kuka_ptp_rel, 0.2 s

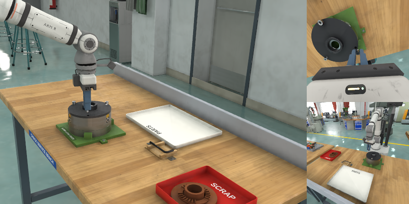R joints -1 7 109 0 64 12, 495 9 137, 0 0 -100, -19 -98 0, 12. Torso joints 347. Camera 98 -1075 580, 49 80 -35, 86 -51 4

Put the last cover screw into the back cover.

PTP_REL {A1 -0.71, A2 0.22, A3 -0.26, A4 0.00, A5 0.03, A6 0.71}
GRIP(0.0)
